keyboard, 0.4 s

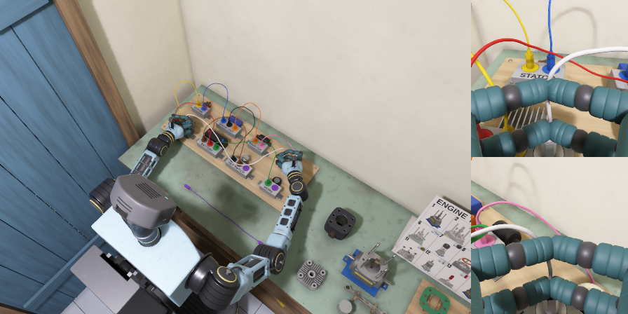R 183 1304 829, -12 20 97, 99 0 12, 0, tips 19 -3 107, 19 6 109, -19 5 110, -19 -5 110. L -264 1302 1018, 50 21 84, 86 0 -51, 0, tips 19 4 109, 19 -6 109, -19 -5 110, -19 5 111. Base. Camera 1408, -3 85 53, 100 3 0

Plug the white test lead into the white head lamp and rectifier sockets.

R> f1 L> a2 f4
